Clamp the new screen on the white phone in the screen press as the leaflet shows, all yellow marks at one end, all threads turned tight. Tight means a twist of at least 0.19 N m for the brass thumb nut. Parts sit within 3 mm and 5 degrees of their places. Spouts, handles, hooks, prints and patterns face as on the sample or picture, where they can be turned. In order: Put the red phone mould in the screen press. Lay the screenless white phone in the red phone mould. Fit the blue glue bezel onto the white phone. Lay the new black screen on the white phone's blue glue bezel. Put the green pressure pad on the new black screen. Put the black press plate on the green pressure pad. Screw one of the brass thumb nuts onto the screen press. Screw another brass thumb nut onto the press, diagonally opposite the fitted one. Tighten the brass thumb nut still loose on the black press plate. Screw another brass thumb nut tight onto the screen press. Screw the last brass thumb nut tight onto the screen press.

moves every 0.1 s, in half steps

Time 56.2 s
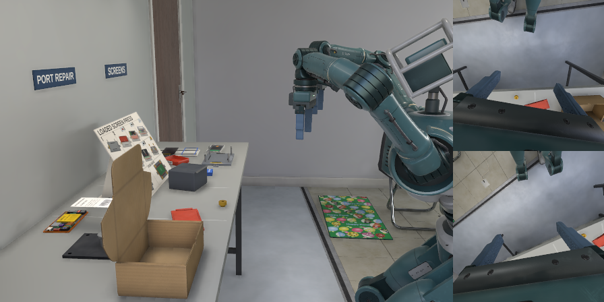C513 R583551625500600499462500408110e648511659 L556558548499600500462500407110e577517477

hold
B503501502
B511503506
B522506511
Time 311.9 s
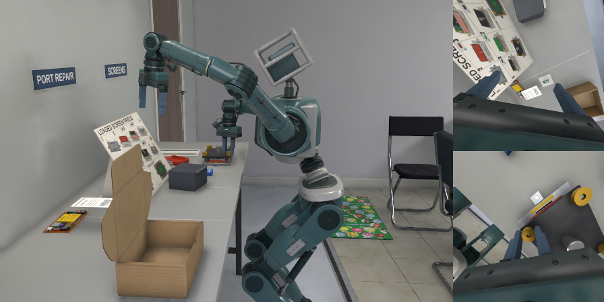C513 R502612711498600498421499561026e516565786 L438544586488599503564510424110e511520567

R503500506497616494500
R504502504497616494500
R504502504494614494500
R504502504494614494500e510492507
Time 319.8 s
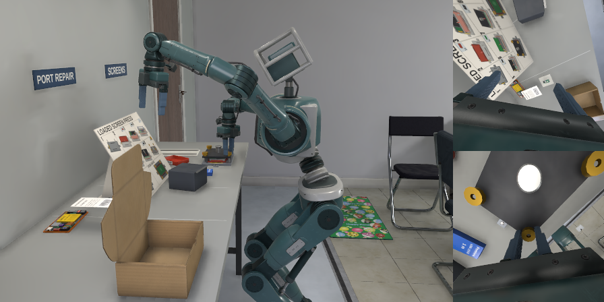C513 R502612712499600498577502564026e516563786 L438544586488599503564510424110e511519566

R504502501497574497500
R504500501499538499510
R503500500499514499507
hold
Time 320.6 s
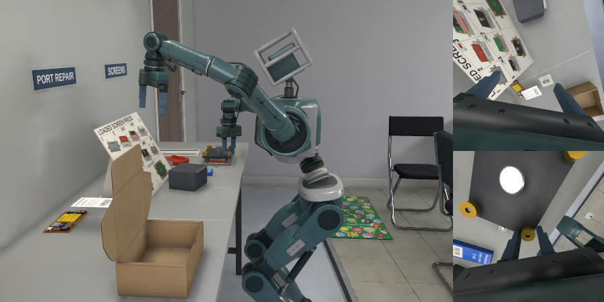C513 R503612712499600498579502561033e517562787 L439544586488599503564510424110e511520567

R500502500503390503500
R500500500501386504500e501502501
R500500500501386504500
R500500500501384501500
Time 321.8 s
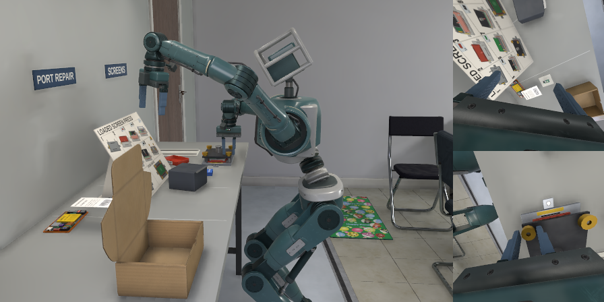C513 R502612712499600498400499499033e516566786 L439544586488599503564510424110e511520566

R500500500501384504500e501502501
R500500500503384503500
R500500500503386503500
R500500500501386501500
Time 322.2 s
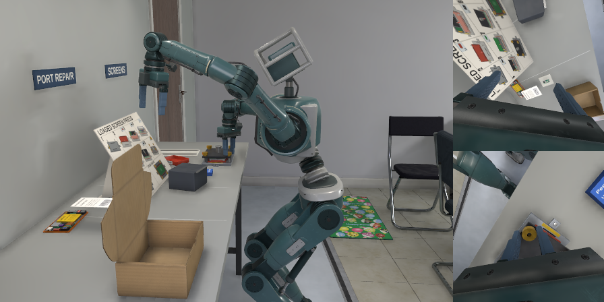C513 R503612712499600498434498425033e516567786 L438544586488599503564510424110e511519566

R500500500501386501500
R500500500503384503500e500500503
R500500500503386503500
R500500500503392503500
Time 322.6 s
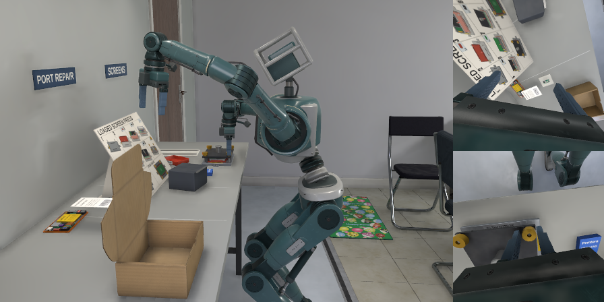C513 R503612712499600498501498400033e516568786 L439544586488599503564510424110e511519566

R500500500501418501500
R500500500500452500500
R500500500500478500500
hold
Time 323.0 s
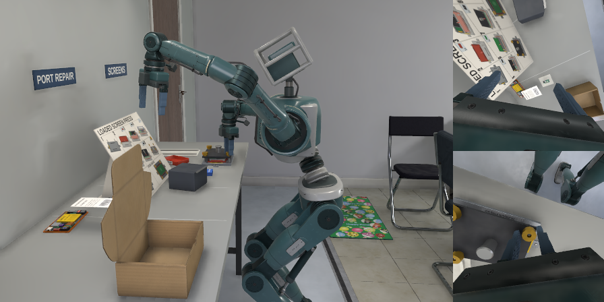C513 R503612712500600498542498409033e516569786 L439544586488599503564510424110e511519566

hold
R500500500500500500486
hold
hold
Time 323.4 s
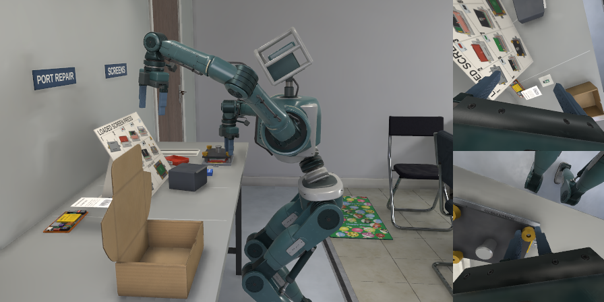C513 R503612712500600498543498410026e516569786 L439544586488599503564510424110e511519566

hold
hold
R499500501500502500492
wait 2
R499500501500546500500
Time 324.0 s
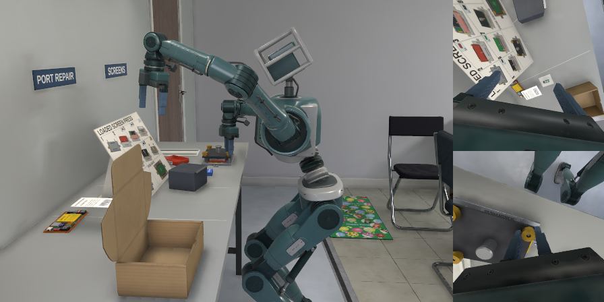C513 R503612712499600498540498408026e516569786 L439544586488599503564510424110e511519566

R499500501499590499500
R500500503499602499500e503488503
R500500503497592497500
R500500503497586497500
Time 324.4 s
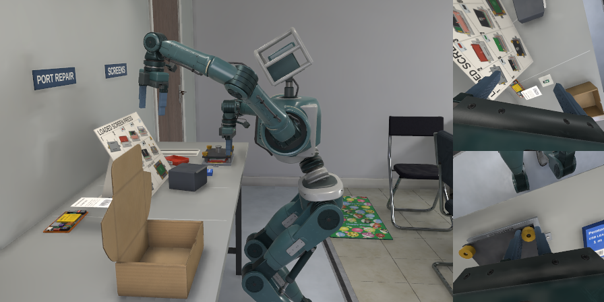C513 R503612712499600498473498404026e516568786 L438544586488599503564510424110e511520566

R500500503497584497500
R500500503499584499500
R500500503499584499500
R500500503499584499500
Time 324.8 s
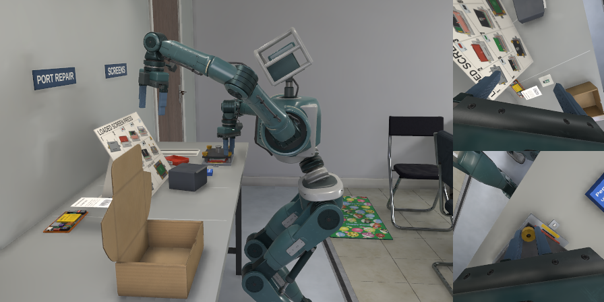C513 R503612711499600498424498435026e516568786 L438544586488599503564510424110e511519566

R500500503497584497500e504494504
R501500504497586497500
R501500504499584499500
R501500504500584497500
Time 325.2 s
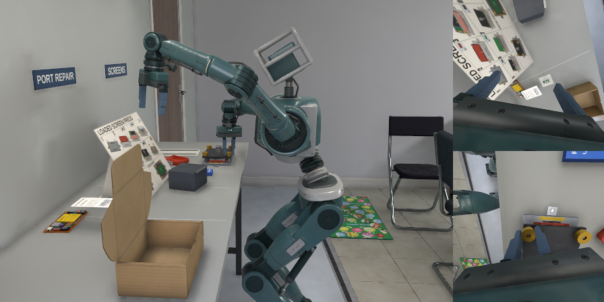C513 R502612711498600498401498489026e516567786 L438544586488599503564510424110e511519566

R501500504499580496500
R501500504499562496500e506490506
R501500504500544497500
R503500506500534497500
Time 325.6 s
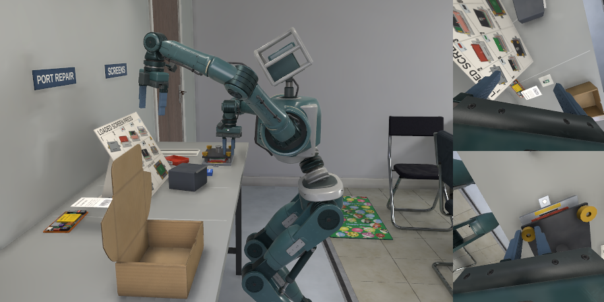C513 R502612711498600498404499528026e516565786 L438544586488599503564510424110e511520566

R503500506500530497500
R503500506500530497500
R503500506499530496500
R504500504499530496500
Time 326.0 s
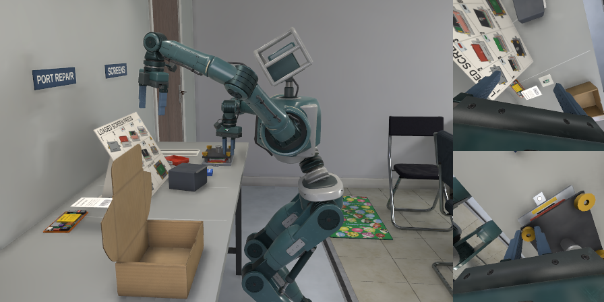C513 R502612711498600498411499546026e516565786 L438544586488599503564510424110e511520566

R504500504500530497500
R504502504500530497500
R504502504499530496500
R504502504499530496500
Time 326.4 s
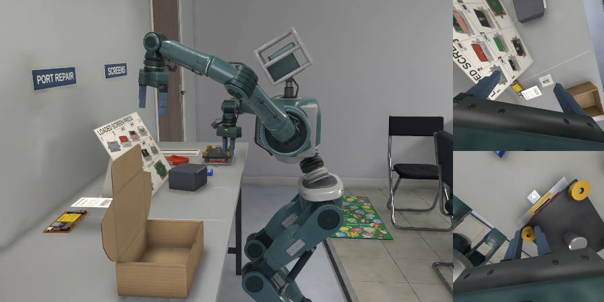C513 R502612711498600498422500563026e516565786 L438544586488599503564510424110e511520566

R504502504499530496500
R504502504499530496500
R504502504499530496500
R504500504499530496500
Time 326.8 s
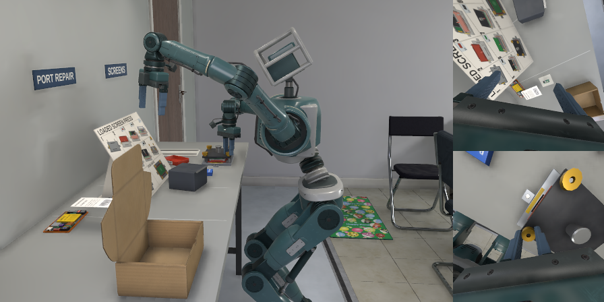C513 R502613711498600498436500577026e516565786 L438544586488599503564510424110e511520566

R504500504499530496500
R504500504497530497500
R504500504497530497500
R504500504497530497500
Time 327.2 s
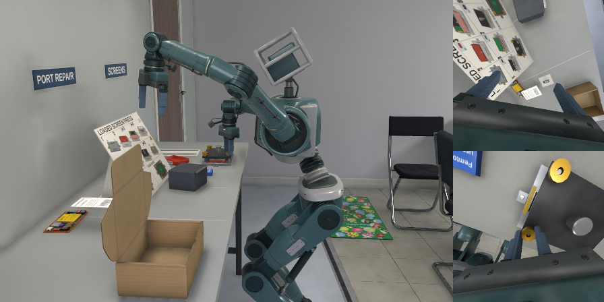C513 R502613711498600498452501588026e516565786 L438544586488599503564510424110e511520566

R504500504497530497500
R504500504497530497500
R504500504497530497500
R504500504497530497500e507492504
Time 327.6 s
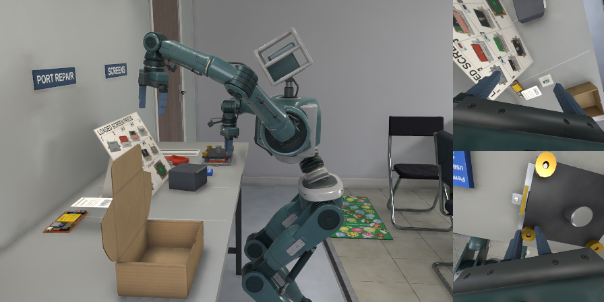C513 R502613712498600498470501595026e516565786 L438544586488599503564510424110e511520566

R504500504497534497500 Le500500500
R506500503497552497500
R506500503497572497500
R500500500500498500500 L501500501
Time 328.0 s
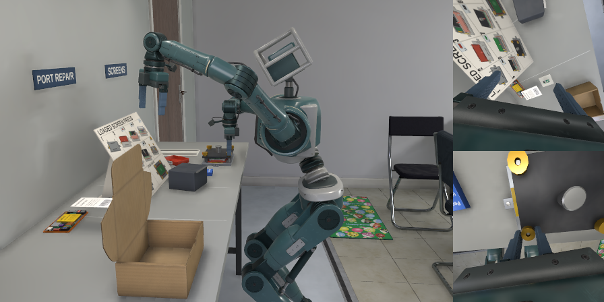C513 R503613712498600498500502600027e516564786 L438544586488599503564510424110e511520566

hold
hold
hold
hold
R496500501501508501500
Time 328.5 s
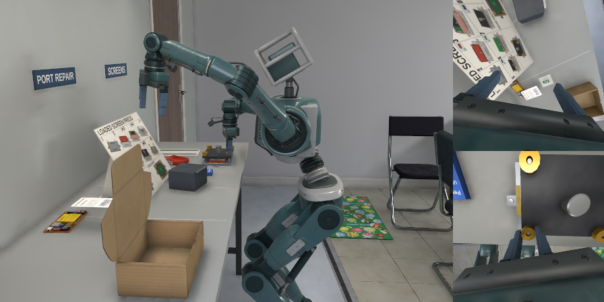C513 R503613712499600498487502599027e516565786 L439544586487599503564510424110e511520566

R496500501500518500500
R496500501500526500500
R496500501500528500500
R496500501500522500500
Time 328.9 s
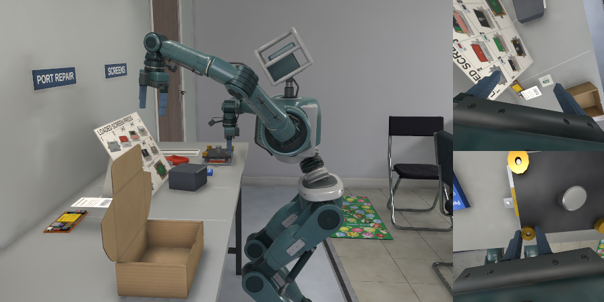C513 R503613712498600498502502600027e516565786 L439544586487599503564510424110e511520566

R496500501500514500500
R496500501500512500500
R500500500500500500500
hold
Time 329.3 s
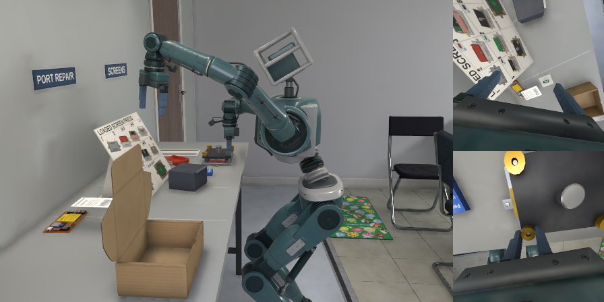C513 R503613712498600499504501600027e516565786 L439545586488599503564510424110e511520566

hold
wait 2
R500500500500506500500
R500500500500512500500
R500500500500512500500
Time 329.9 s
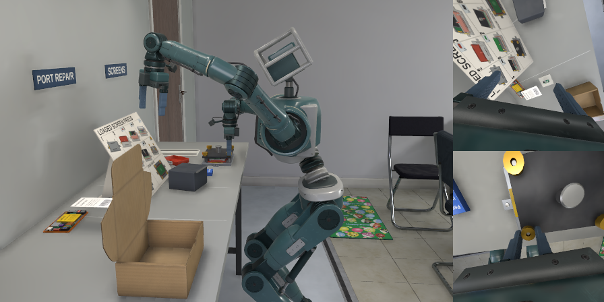C513 R503613712498600499506501600027e516565786 L439545586488599503564510424110e511520566

hold
hold
R500500500499506499511
hold
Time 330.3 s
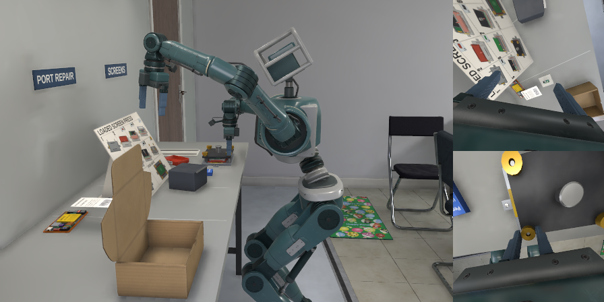C513 R503613712498600499508502600034e516565786 L439545586488599503564510424110e511520566

hold
hold
hold
hold
R500486500
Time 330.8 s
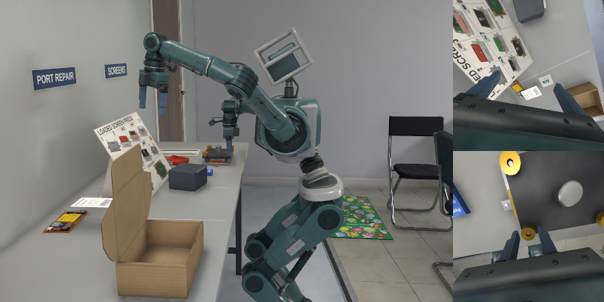C513 R503613712499600498510502600038e516565786 L439545586488599503564510424110e511520566

R500468503500500500540
R500438511500506500540
R503416525500516500538
R506412554501534499500
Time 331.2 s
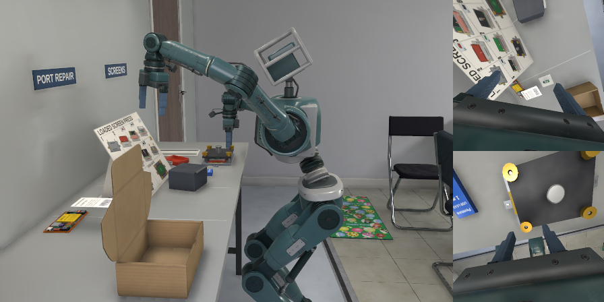C513 R503601714498600498515502599060e518559787 L439545586488599503564510424110e511520566

R510418582503552497500
R511428597503558497500
R513436596501554499500
R511446586501538499500
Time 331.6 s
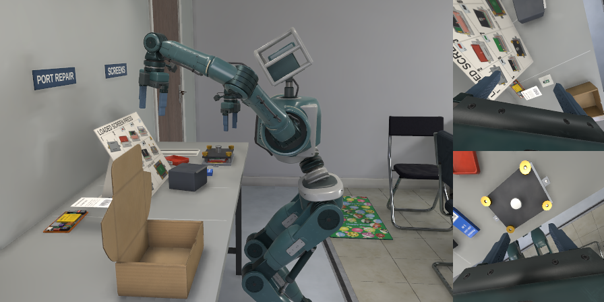C513 R505585732499600499551501586080e535556796 L439545586488599503564510424110e511520566

R509458571501520499500
R505472547
R502484527501502499500
R502492513
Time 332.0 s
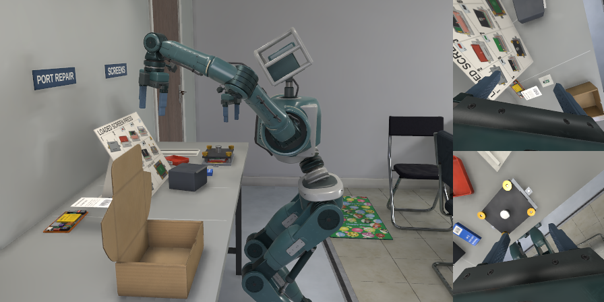C513 R506578743500600500558500581080e544556799 L439545586488599503564510424110e511520566

hold
hold
hold
hold
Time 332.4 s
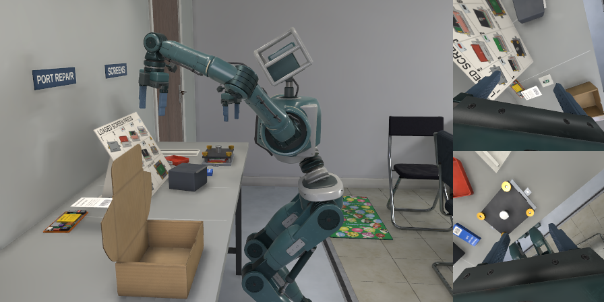C513 R507577744500600500558500581080e544556800 L439545586488599503564510424110e511520566

hold
hold
hold
hold
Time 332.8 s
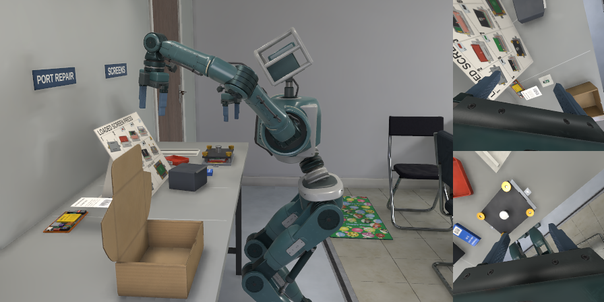C513 R507578744500600500558500581080e544556800 L439545586488599503564510424110e511520566

done
